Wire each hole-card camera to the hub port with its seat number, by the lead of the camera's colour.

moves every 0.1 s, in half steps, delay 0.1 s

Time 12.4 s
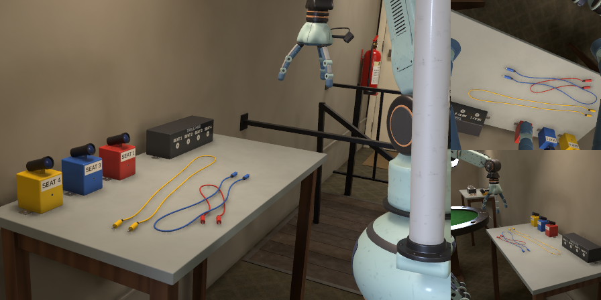C516 R560544604500600500443500418142t500418647i571541647m429541647e582461523

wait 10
B502498501
B507493504
B514486507
B521479510
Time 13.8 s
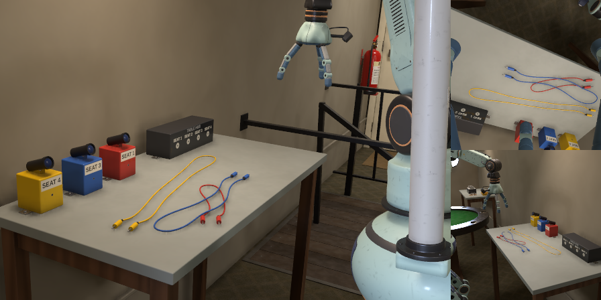C516 R558544607500600500444500417142t500418647i571541647m429541647e581461527

B527474512
B531471515
B533468516
B534467516
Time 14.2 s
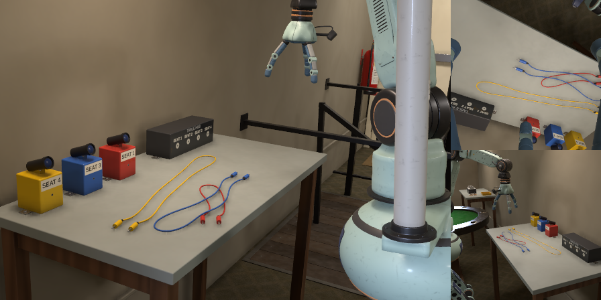C516 R551544622500600500447500415142t500418647i571541647m429541647e577461539

B533468516
B530471515
B526475513
B521480510
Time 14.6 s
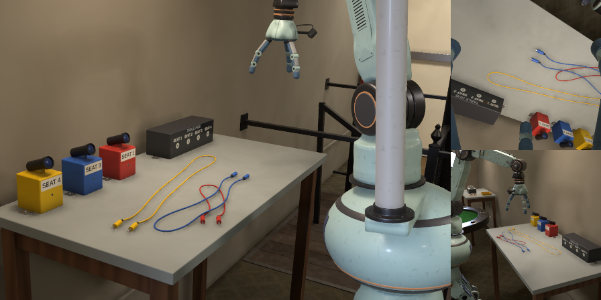C516 R540545641500600500452500412142t500418647i571541647m429541647e570461562

B514486507
B507493504
hold
hold
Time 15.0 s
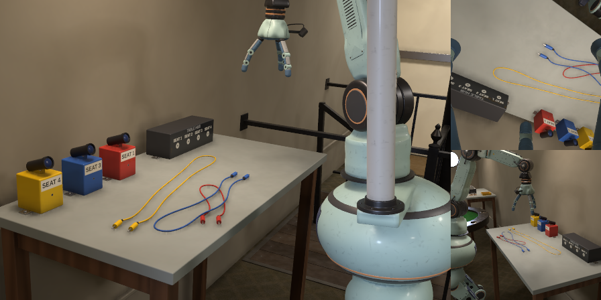C516 R536545646500600499453499412142t500418647i571541647m429541647e568461567

hold
hold
hold
R479494478498504499500t500512500i490494500m510494500
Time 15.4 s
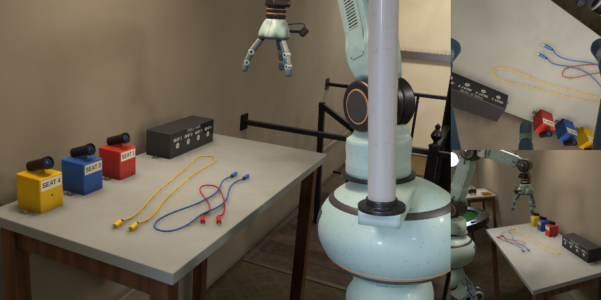C516 R537544645500600500453500412142t500418647i571541647m429541647e568461567

R456488450494508499500
R439484430492512499500t500510499i491495499m509495499
R425482417490516498500t500506499i491495499m509495499
R419482412487518499500t500506500i490495500m510495500
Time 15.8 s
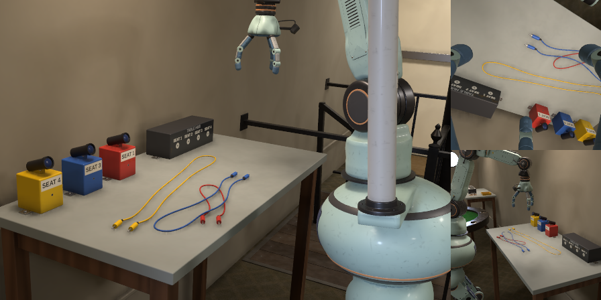C516 R524541631501600494445496416118t500432646i558533647m442533647e566459561

R418484409485518500500t500506500i490494500m510494500
R416486408485520500500t500506500i489494500m511494500
R417488406483520499500t500507500i490494500m510494500
R417490406483520499500t500508500i490494499m510494499
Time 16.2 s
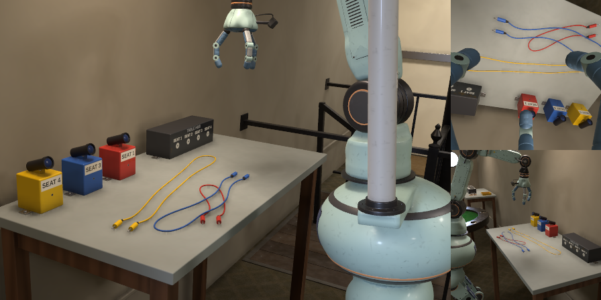C516 R506538610501599484434489426093t500440646i545526647m455526647e563459558

R416494408483522499500t500509500i490494495m510494495
R414496408483522499500t500509500i490494491m510494491
R416500408483522499500t500509500i488493488m512493488
R415504406483522499500t500511495i489494491m511494491
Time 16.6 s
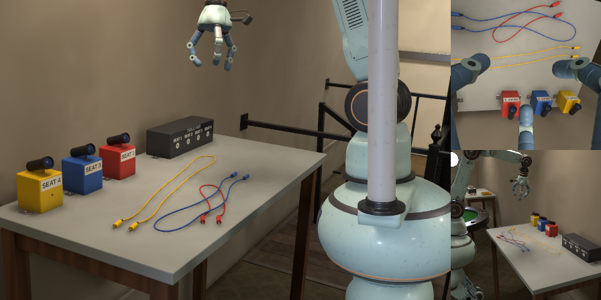C516 R487537589499596473422482440064t500452647i531518638m469518638e558461557

R417506406483522499500t500512492i490494495m510494495
R417510406483522499500t500512489i492495498m508495498
R416512408485522500500t500512490
R416514408485520500500t500509494
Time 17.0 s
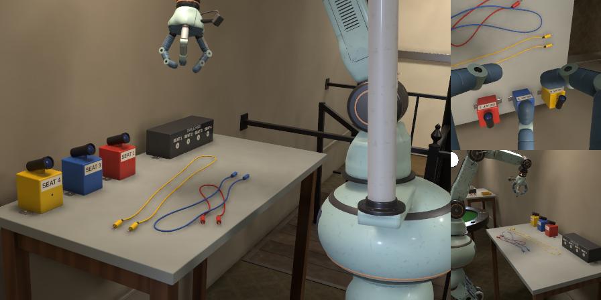C516 R469539568496593463413478455036t500468635i520512632m480512632e549464556

R416518408485520500500t500507498
R416520408485520500500t500505500
R419522410485518500500t500505500
R428520420488516501500t500499499i496498499m504498499
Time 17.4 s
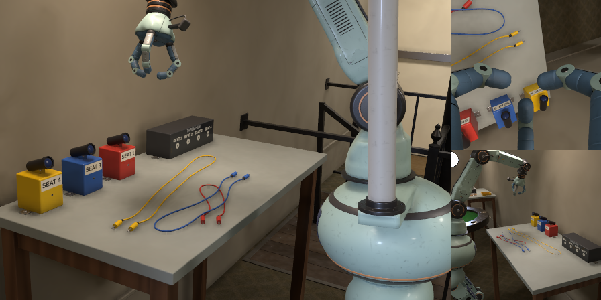C516 R451543548492589454408476470029t500476633i519511632m481511632e538469554

R439518436491512500500t500502499i500500501m500500501
R464510462t500502500m499501500
R488504488497504501500i501501501
hold
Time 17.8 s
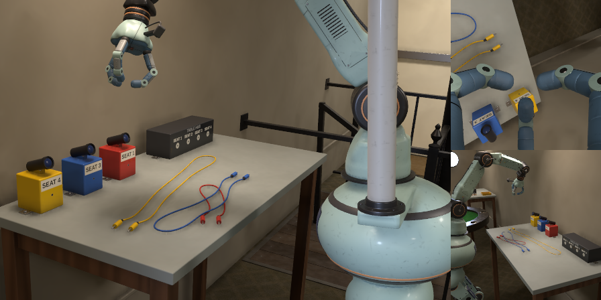C516 R443545539490587452406476477028t500478632i519511633m481511632e533472552

hold
hold
R500508500
R500516500e500518500
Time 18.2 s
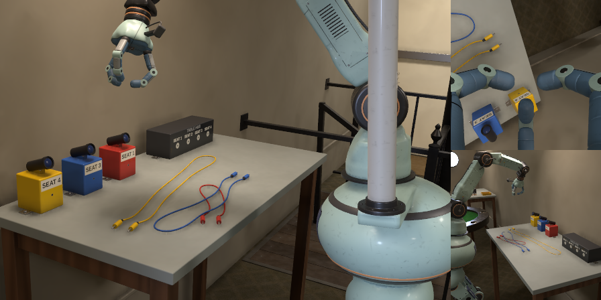C516 R443545539489587451406475477028t500478632i519511633m481511632e533472552

R500526500e500534500
R503534499e502546501
R503534499e503548499
R500544500e502552501
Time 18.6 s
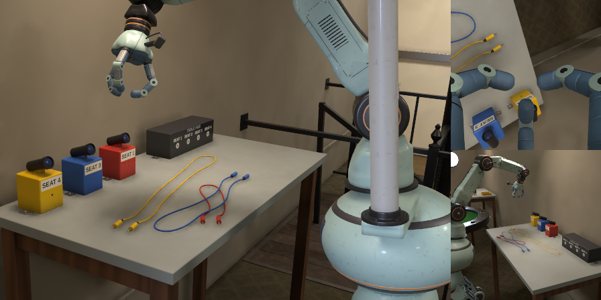C516 R444553539489587451406475477028t500478632i519511633m481511632e534481552

R497550501e500552500
R497550501e497550501
R500542500e500544500
R500538500e500542500
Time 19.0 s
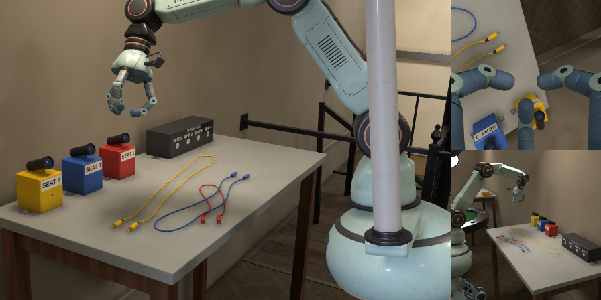C516 R443564539489587451406475477028t500478632i519511633m481511632e534492552

R500540500e500542500
R500542500e499542502
R499542502e499542502
R499540502e499542502
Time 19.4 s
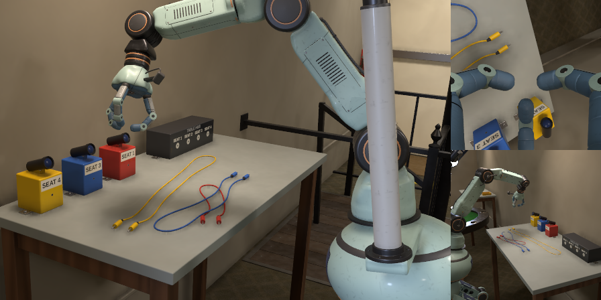C516 R443573539489587451406475477028t500478632i519511633m481511632e534501552

R498540499e499542502
R498544499e497542501
R499546502e497542503
R499542502e499540502
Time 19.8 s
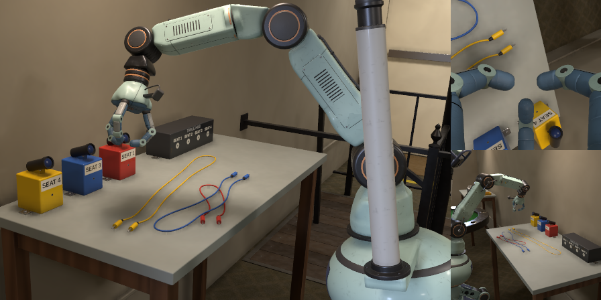C516 R443582539489587451406475477028t500478632i519511633m481511632e533511552

R500542500e499540502
R500542500e499542502
R500544500e498542504
R500544500e498542504
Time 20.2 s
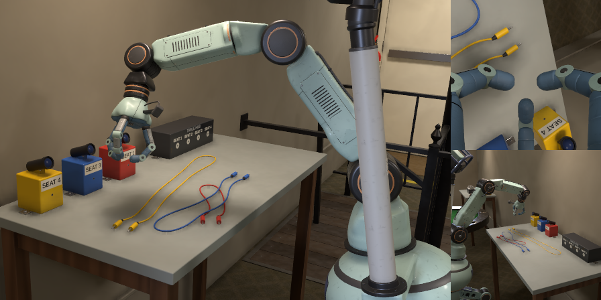C516 R443592539489587451406475477028t500478632i519511633m481511632e533520553

R498542499e498542504
R500540500e498542504
R500540500e500540504
R500540500e500538504
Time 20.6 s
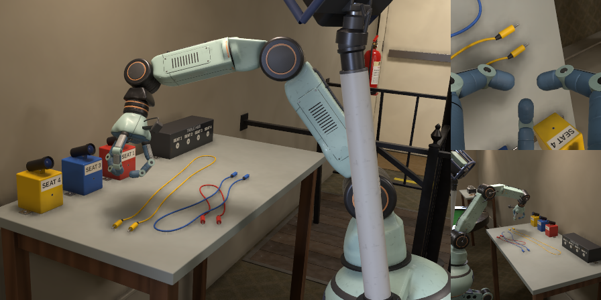C516 R443601539489587451406475477028t500478632i519511633m481511632e533529554

R500538500e500536504
R502534501e501534503
R503528499e503532503
R501520498e502524501
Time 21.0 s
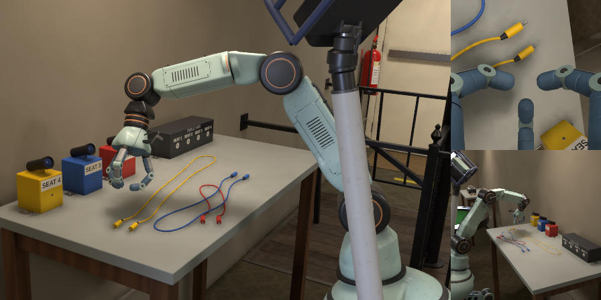C516 R443609539489587451406475477028t500478632i519511633m481511632e534537554

R500512500e500512500
hold
R500502500
hold
hold
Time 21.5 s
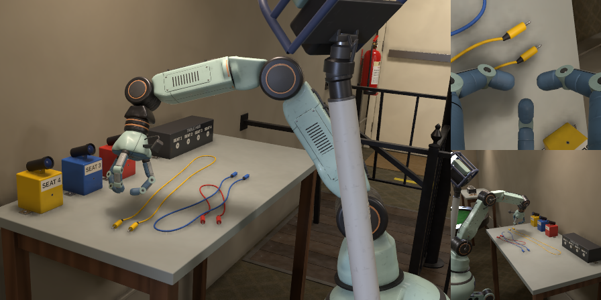C516 R443610539489587451406475477028t500478632i519511633m481511632e534538554

R503526484500502500500i499499499
R506548467500504500500t500506497i492495495m507496496
R503552464t500504500i497498500m504498500
R496548470t500506497i492495495m508495496
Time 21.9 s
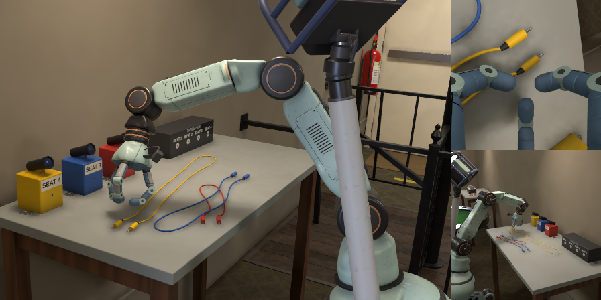C516 R444618533488587451405475479019t500482631i514508631m485509630e533538553

R494540480t500500501i502501502m500500502
R497532488t500504498i494497497m506496497
R500520496t500498502i504502503m497502503
R500512500
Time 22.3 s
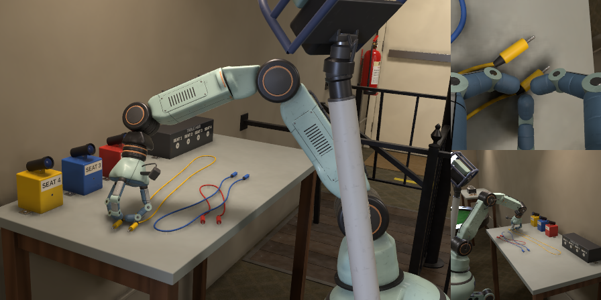C516 R443625530488587451405475479012t500485631i511506630m488507630e531540552

R500506500
Rm498501501
Rt500498501
Rm498501501
hold
R500506500t500498502m498501501
R500508500t500497502m497501501
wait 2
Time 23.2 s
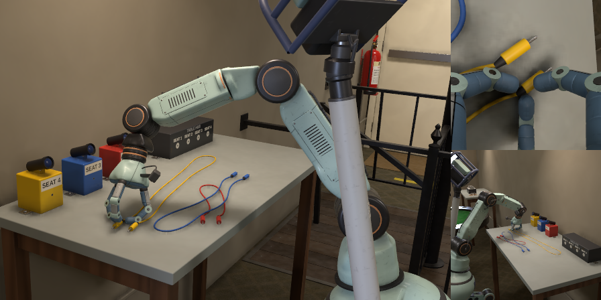C516 R443626530488587452405475479019t500483632i516509632m485509632e531540552

Rm497500502
R500510500t500503502i496498500m502498502
Rt500504501m503498501
Rt500504501i496498500m503497501
Rt500504500i496498500m504497500
Rt500504500m504497500
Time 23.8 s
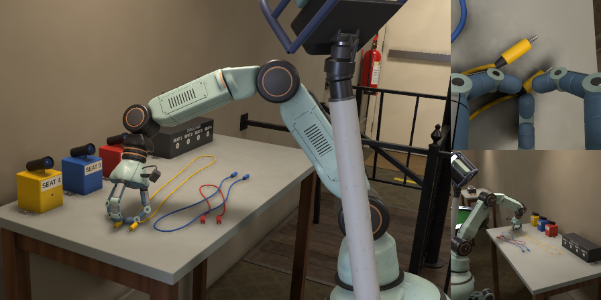C516 R443626530488587452406475479012t500487633i514508632m488507633e531540553

Rt500504500m500499500
Rt500499500
R499510497t500499499
Rt500500499i500500501m501499499
Rt500503499i497499499m504498498
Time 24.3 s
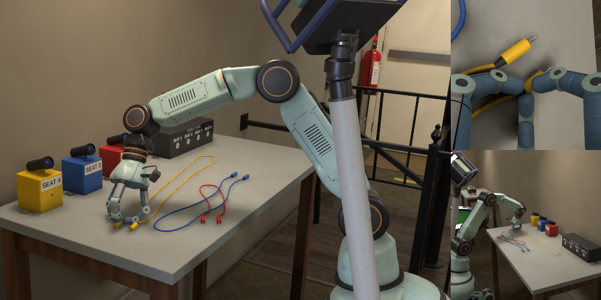C516 R443626530488586451406475479010t500489632i514507632m489506633e531540553

R500508500t500505498i496498498m505497497
R500502500
R501494498
R501484498i498499500
R500476500t500502499i500500501m503497498
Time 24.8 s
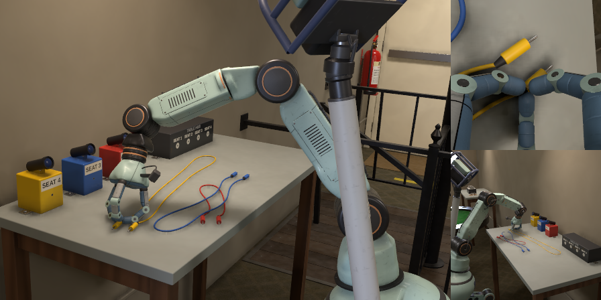C516 R443625530488587451406475479006t500491632i510506630m490507632e532539552

R500472500
R500472500i500500501
R500482500
hold
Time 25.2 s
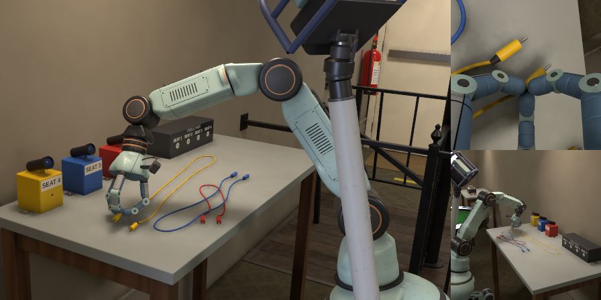C516 R443619530488587452406475479006t500491633i510506631m490507633e533538552

hold
hold
hold
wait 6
R495488502502510501500
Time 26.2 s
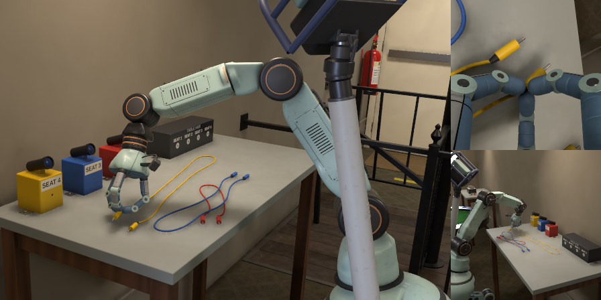C516 R443619530488587451406475479006t500491633i510506631m490507633e533538552

R488478501501522503500
R483480504501534503500
R478488506504544502500
R476492505504548502500
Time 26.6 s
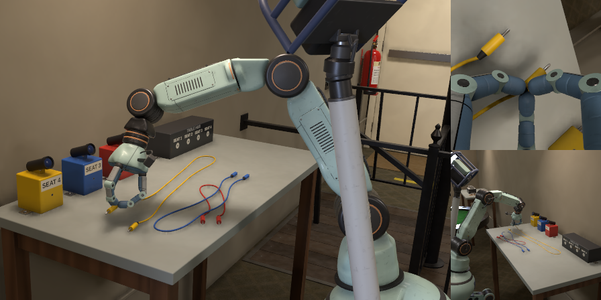C516 R439615531476587458403474502006t500491633i510506631m490507633e537535551

R476494505503550503500
R477496503505550504500
R479498504505550504500
R477496503503550503500
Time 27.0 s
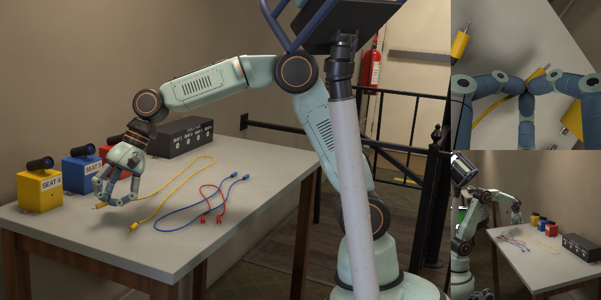C516 R433614532460587473412471537006t500491633i510506631m490507633e541533549

R479498504504550502500
R479500504504550502500
R477500503505550504500
R477500503505550504500
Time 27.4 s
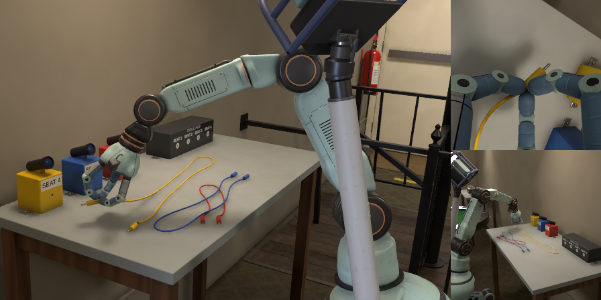C516 R428614534452587492432468566006t500491633i510506631m490507633e541533547

R477498503503550503500t500503498i499500499m504497497
R476498505503550503500i499500500m503497498
R476502505503550503500
R474502504505552504500
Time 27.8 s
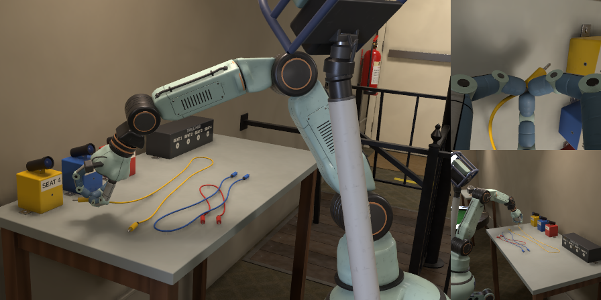C516 R423614535451586512461465585006t500491633i510506631m490507633e536535543

R473504506505550504500
R475506507503546503500m504497497
R477508507504540502500
R479510508504530502500
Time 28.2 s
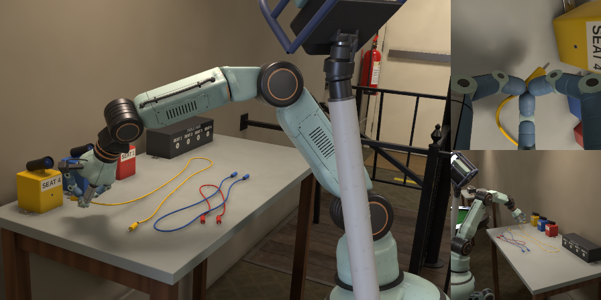C516 R417615537457585531493462592006t500491633i510506631m491507633e526542538

R482512507502520501500
R489508504
hold
hold
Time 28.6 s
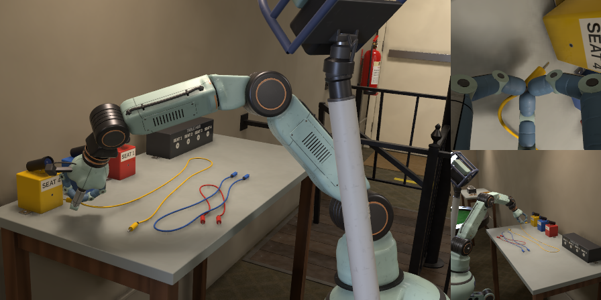C516 R415617538460584536501462592006t500491633i510506631m491507633e522545537

R500500500499500502500
hold
hold
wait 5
R488498503502502501500
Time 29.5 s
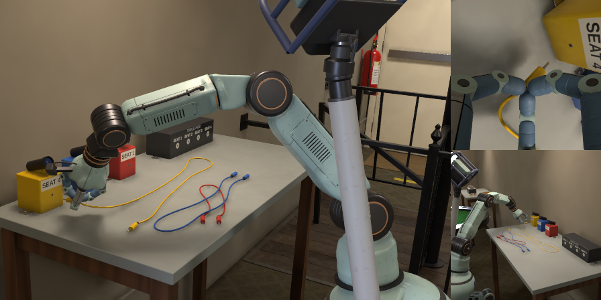C516 R415617538459584535502462592005t500491633i510506631m491507633e523545537

R474494508505504504500
R469494510504504506500
R474496510504504506500
R480498511
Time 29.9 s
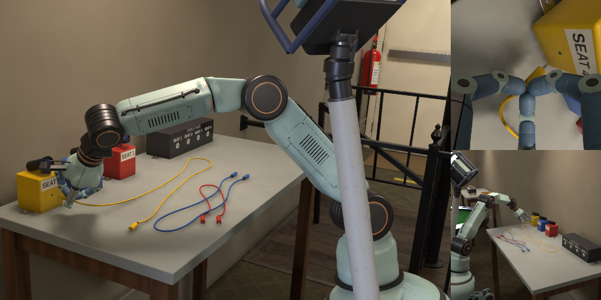C516 R409615540457582538505460592005t500491633i510506631m491507633e519549536

R484504511
R491508511
R495508511
R495510511
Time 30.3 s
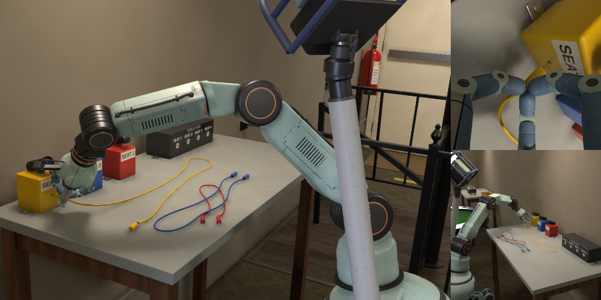C516 R407617543457581539506459591005t500491633i510506631m491507633e517550536

R496508509501500503500
R498504504506498511500
R498498499511498520500m504496497
R497496497514496524500m503496497
